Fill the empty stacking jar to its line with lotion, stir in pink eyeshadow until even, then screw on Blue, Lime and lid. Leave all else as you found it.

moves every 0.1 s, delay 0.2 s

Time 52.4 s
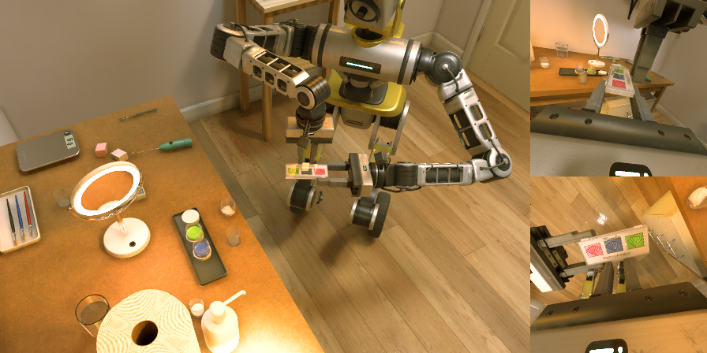C548 R525708451500600500400500502019e476655504 L532711443400500502502500600041e655725463

R500492498
R500488496
R500486494
R500486492
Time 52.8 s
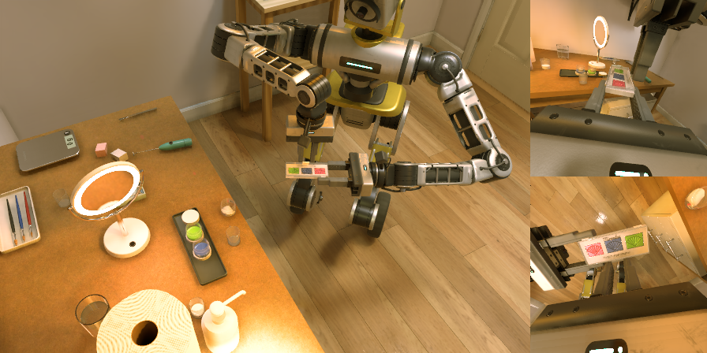C548 R525705450500600501400500502019e477654504 L532711443400499502502500600041e655725463

R499487489
R499489487
R499491486
R499494485
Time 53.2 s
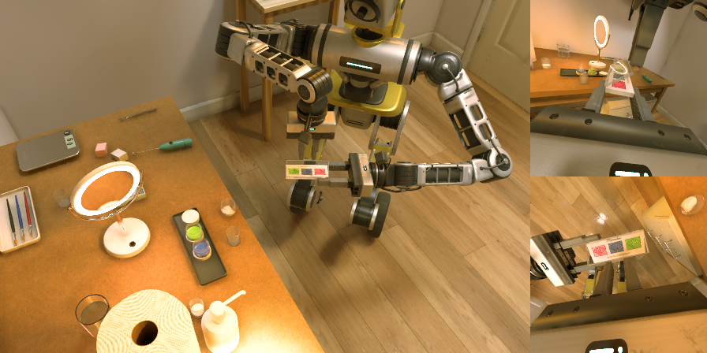C548 R525699446500600501400500502019e481653502 L532711443400500501501500600041e655725463

R499496483
R499499483
R499501485
R499503487
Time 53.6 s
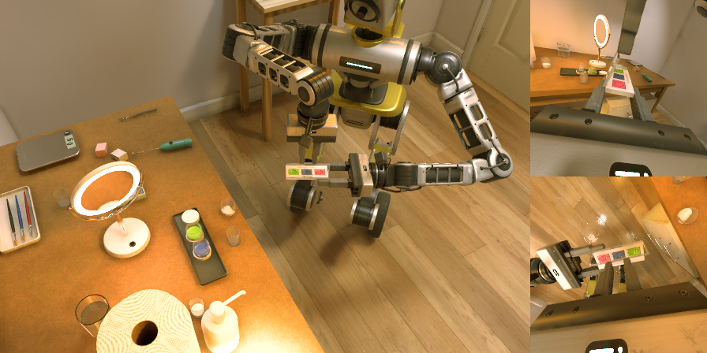C548 R525697439500600501400500502019e485653499 L532711443400500502502500600041e655725462

R499503490
R499503493
R499503495499500500513
hold
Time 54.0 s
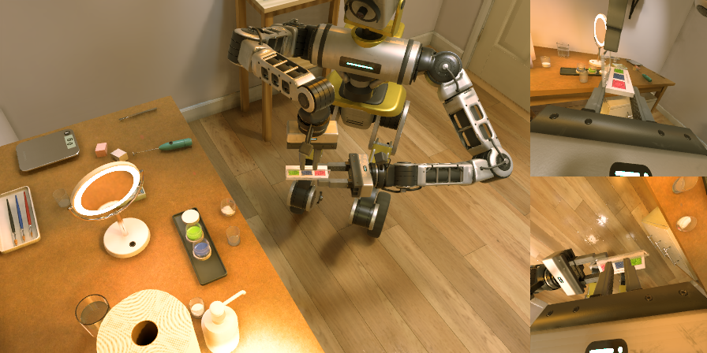C548 R525698436500600501400500502019e488654497 L532711443400501502502500600041e655725462

hold
hold
hold
hold
R500493500
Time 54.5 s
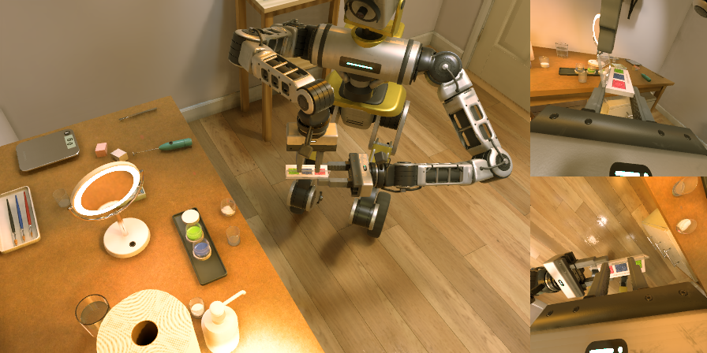C548 R525699435500600500400500502032e488654497 L532711443400500502502500600041e655725463

R497486502500501500500
R487487512500504500500e489490512
R475492523500507500500
R466499531500509500500
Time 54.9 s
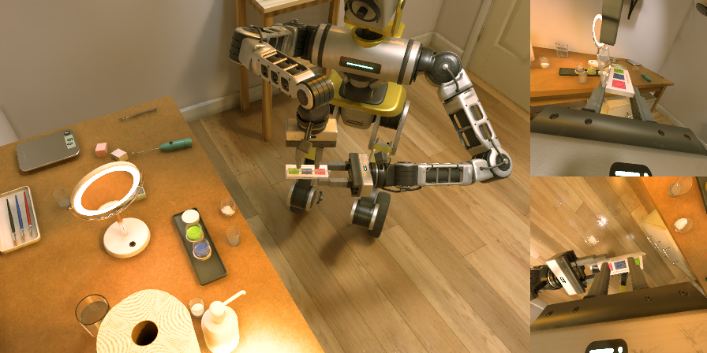C548 R522694437500600500400500505032e486652499 L532711443400500502502500600041e655725463

R462505534500510500500
R459509534501510500500
R459510534501510500500
R459510534501510500500e468506539
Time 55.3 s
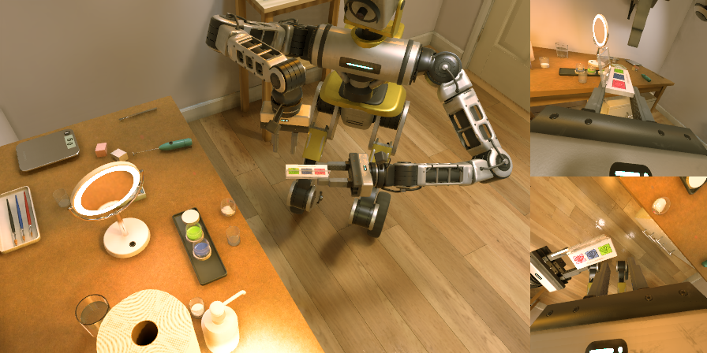C548 R506696452500600499402500519032e469652513 L532711443400500502502500600041e655725462

R458511534500510500500
R458511533500511500500
R458512532501511500500
R459513532501510500500
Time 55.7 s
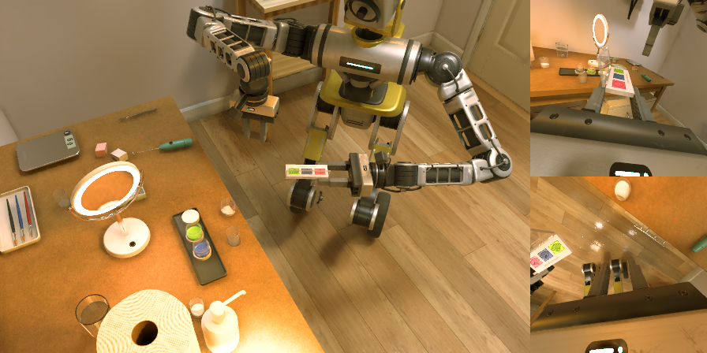C548 R488701467500600499406501534032e456657531 L532711443400500502502500600041e655725463

R459514532501510500500e485515540
R458514531501510501500
R458513531500510501500
R458513531500510500500
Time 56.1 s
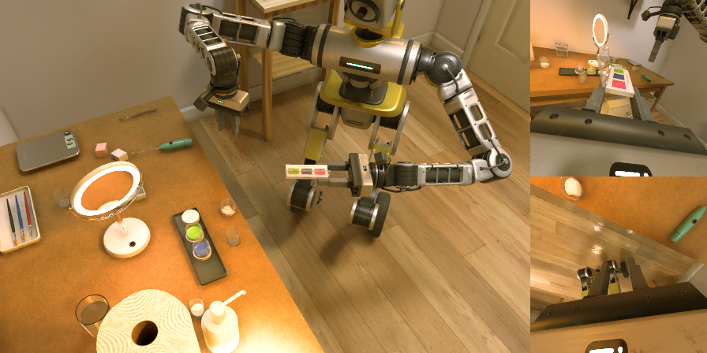C548 R470707481500600500413500549032e449664549 L532711443400500502502500600041e655725463

R458514531501510500500
R458514531501511500500
R458514531500511500500
R458513531500510501500
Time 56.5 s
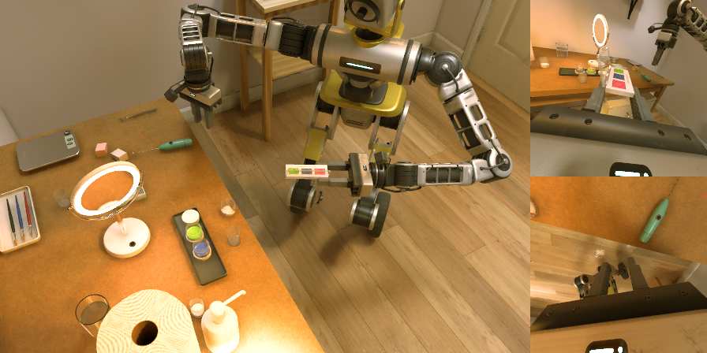C548 R451713494501600500421500562032e447674565 L532711443400500502502500600041e655725463

R458513531500510501500
R458513531500511500500
R458512531501511500500
R458511531501510501500
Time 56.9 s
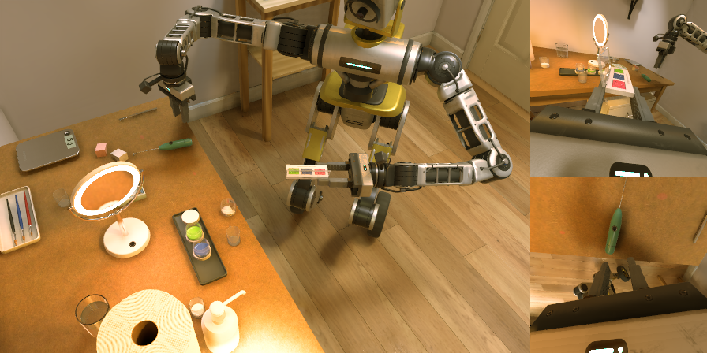C548 R430719510501600500434501575032e448681577 L532711443400500502502500600041e655725463

R458511532500510501500
R458511532500510501500
R458510532500510501500
R459509532500510500500
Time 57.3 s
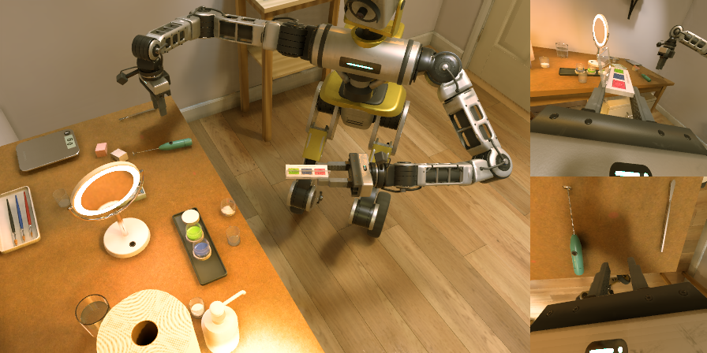C548 R414724523500600500445500583032e450685583 L532711443400500502502500600041e655725463

R462507530500510500500
R472505523500507501500
R482503514500504501500
R491501506501502501500
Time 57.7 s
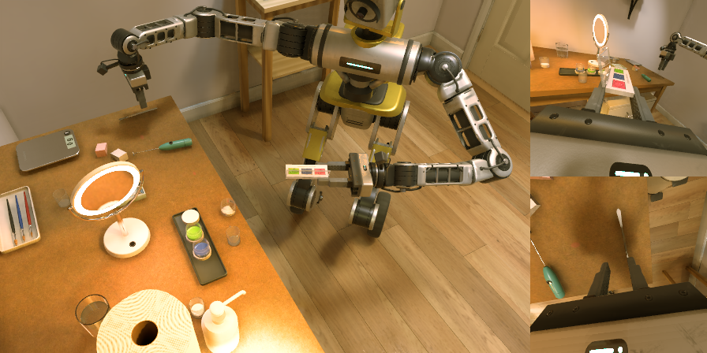C548 R398727536501600499457501590032e451685584 L532711443400500502502500600041e655725463

hold
hold
hold
R500500500
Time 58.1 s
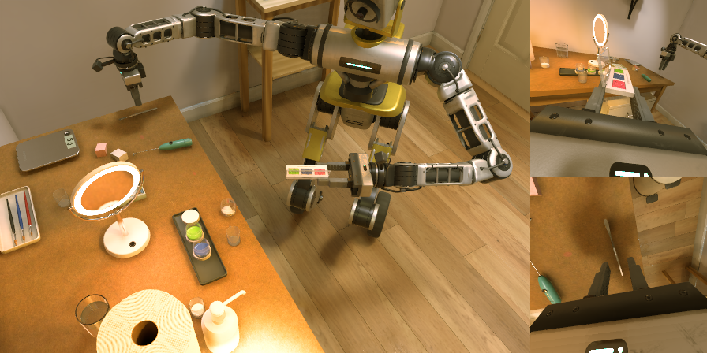C548 R396727537500600500458500591032e450685583 L532711443400500502502500600041e655725463

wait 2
R501505499500500500497
R502511499499499500492
R502516498499498500500
R502519498500498500500
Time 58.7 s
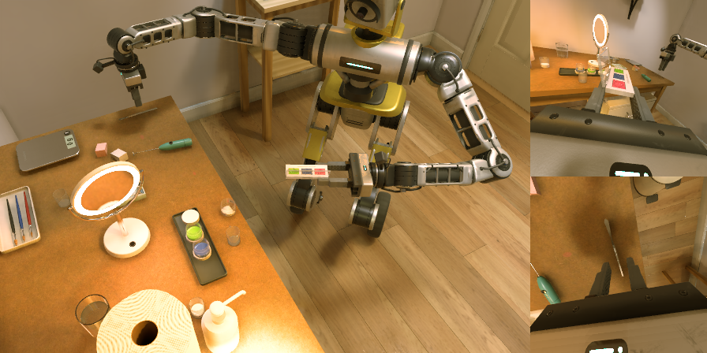C548 R397730537500600500458500591024e451685584 L532711443400500502502500600041e655725463

R501518499
R501515499500499500500
R501512500
R500510500
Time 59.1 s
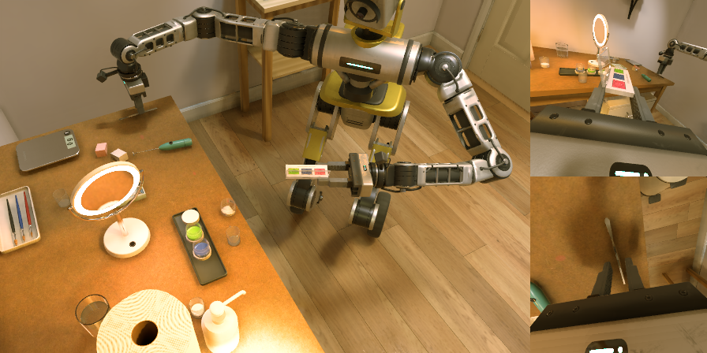C548 R398738536500600500455500590024e451686584 L532711443400500502502500600041e655725462

hold
R500501500
R500500500
R500500500499500500476
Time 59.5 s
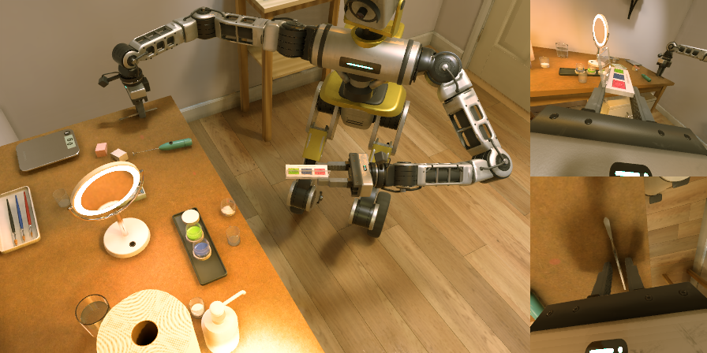C548 R397740536500600500455500590024e451686584 L532711443400500502502500600041e655725463

hold
R500500500500500500500
hold
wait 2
R500494500
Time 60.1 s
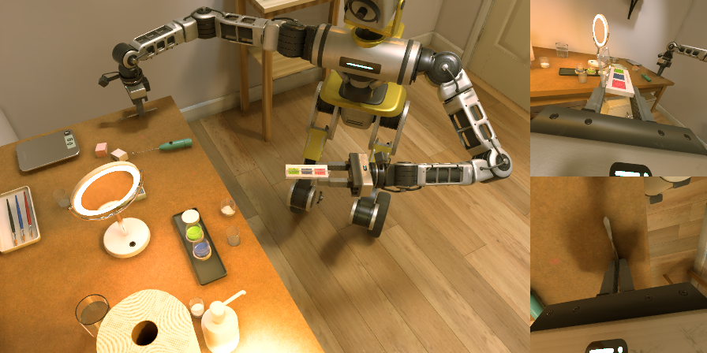C548 R397740536500600500455500589006e451686585 L532711443400500502502500600041e655725463

R500489500
R500484499
R500479499
R500478499
hold
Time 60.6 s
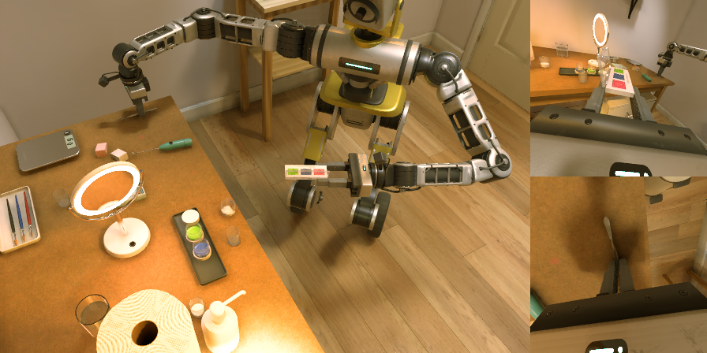C548 R397740536500600500455500589006e451686585 L531712443400501502502500600041e655725462

hold
hold
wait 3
R500484499
R500489499
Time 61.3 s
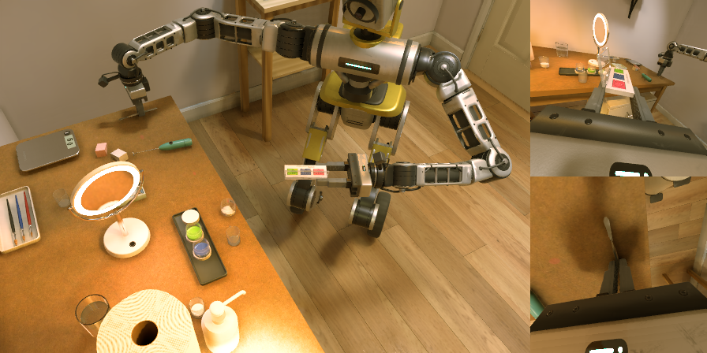C548 R397740536501600500455500589006e451686585 L531711443400501502502500600041e655725462

R500495500
R500499500
R500500500
R500500500500501501520
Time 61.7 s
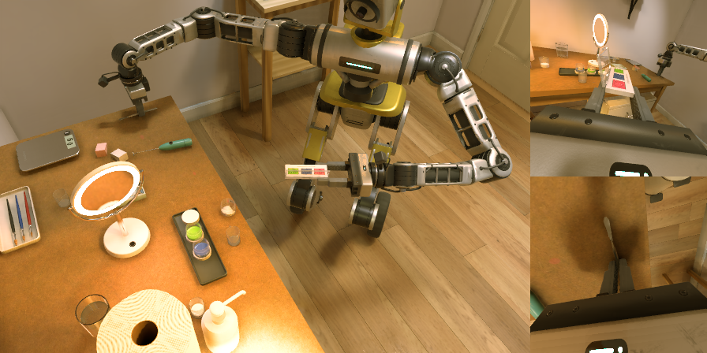C548 R397740536501600500455500589006e451686584 L532711443400500502502500600041e655725463

hold
hold
hold
hold
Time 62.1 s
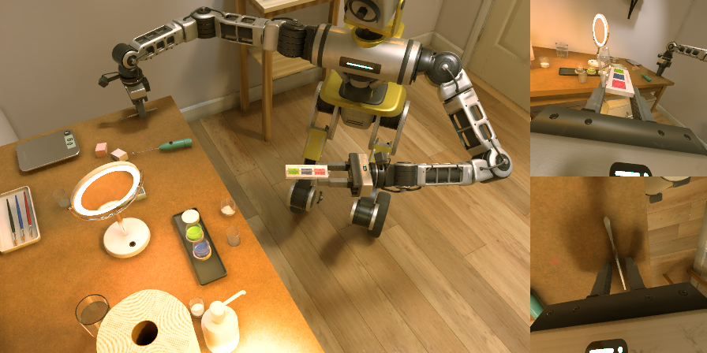C548 R398740536500600500456500590026e451686585 L532711443400500502502500600041e655725463

hold
R500498500
R500489500
R500479500
R500471500
R500469500
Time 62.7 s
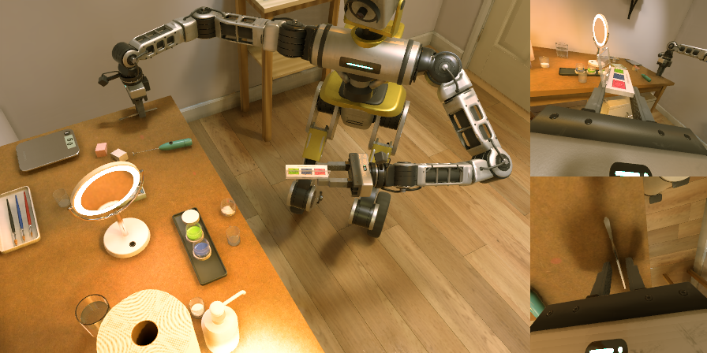C548 R398735536500600500456500590026e451686585 L532711443400500502502500600041e655725463

R500480500
hold
hold
hold
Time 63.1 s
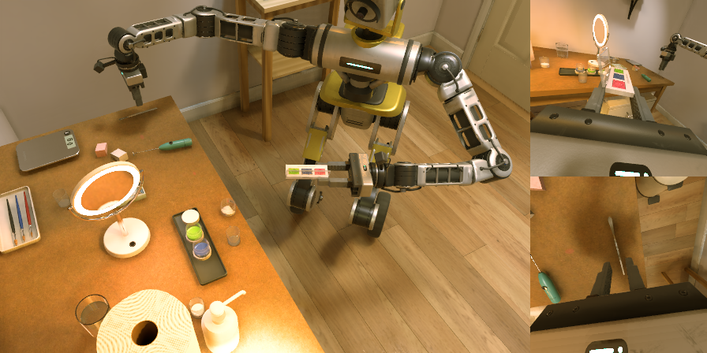C548 R397727536500600500456500590026e451685583 L532711443400500502502500600041e655725463

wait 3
R500500499
R501500499500499500500 B501500498
R502500500 L498499501 B503500495
R502500501 L497500501500501500500 B505500493
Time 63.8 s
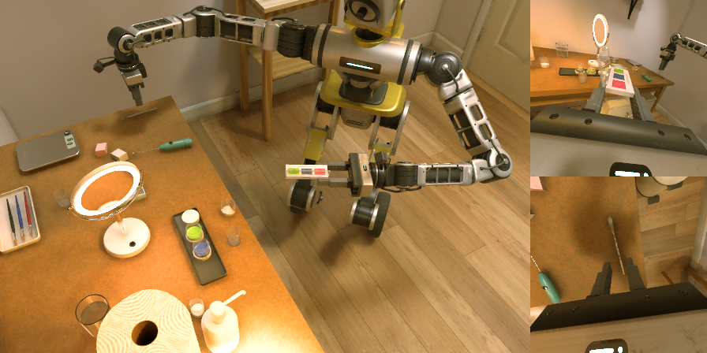C548 R398727536500600500455500589026e451685583 L532711443400500503503500600041e654725462

R502500500500499500500 L496500502 B507500491
R504499499 L496500502500501500500 B508500489
R505500498500498500500 L496499502500501500500 B509500487
R505500496500498500500 L497500501 B511500485
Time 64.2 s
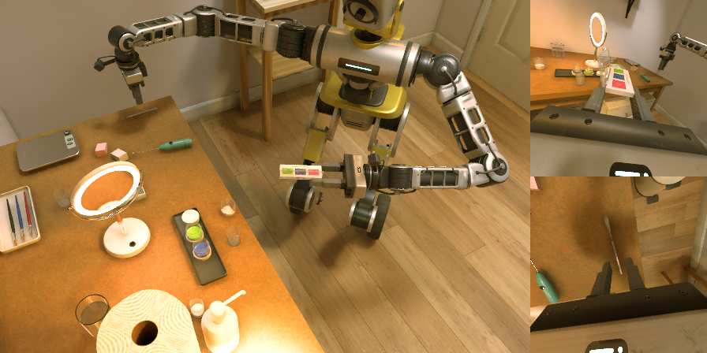C548 R398727538500600500457500590026e451685585 L526711443400500507507500600041e650725457

R505500495500497500500 L497501501500501500500 B512500483
R506500493500497499500 L497501501 B513500481
R507500493500497499500 L497500502500501500500 B514499480
R507500491500496500500 B514499479
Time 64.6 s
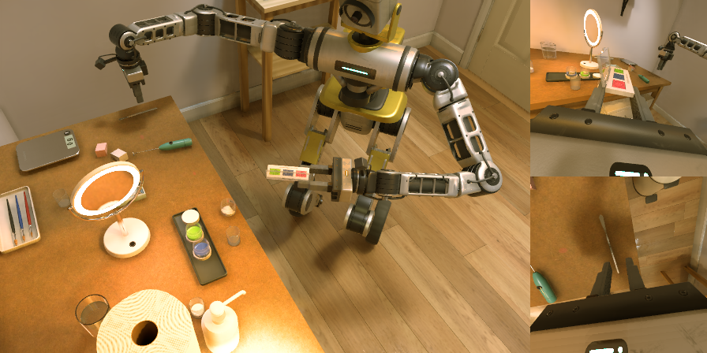C548 R398727541500600500458500591026e451685587 L518711441401500513513500599041e641726448

R508500489500496500500 L498500501 B515500478
R509500488500496500500 B516500478
R508500487500495500500 L499500500 B516500477
R508500487500495500500 L499500501500501500500 B516500477
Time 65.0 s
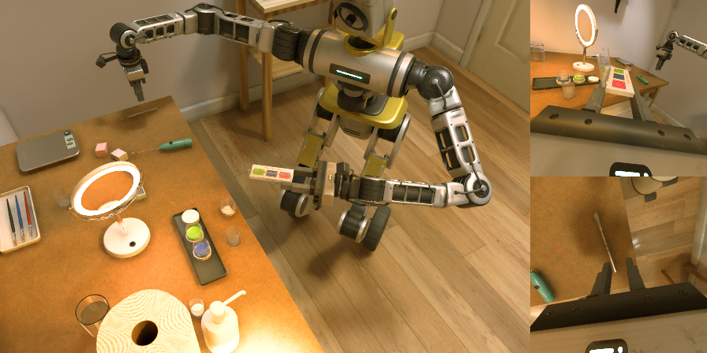C548 R398727542500600500458500591026e451685589 L507711440402500520520500598041e631726438

R508499487499496500500 B516500477
R508500486500496500500 B516499477
R507500487500495500500 B516499477
R507500486500495500500 B515500478
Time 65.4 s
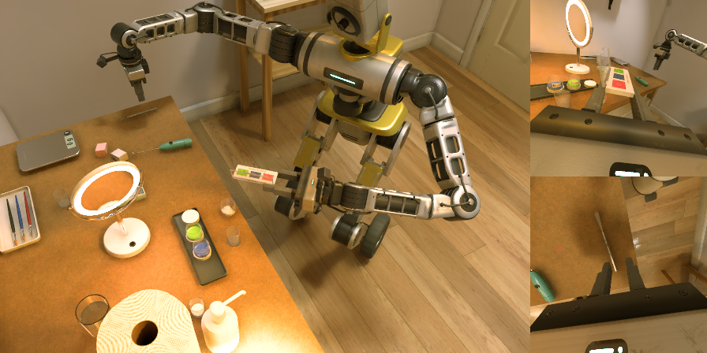C548 R398727542500600500459500591026e451684590 L497711439404500528528500596041e620726428

R507500485500496500500 B515500479
R507500485500496500500 L501499499 B514500480
R506500486500495499500 L501499499500499500500 B513500482
R506500487500496500500 L502500498 B511500483
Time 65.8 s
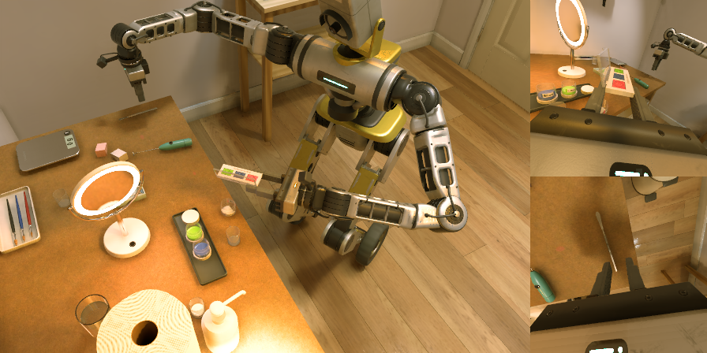C548 R398727541500600500458500591026e450684590 L487711438406500534534500594041e609726419

R505500487500496500500 L502500498 B510499485
R504500488499497500500 L502500498500499500500 B509499487
R503500489499497500500 L503500498 B508500489
R503500490500497500500 L504500498 B506501491
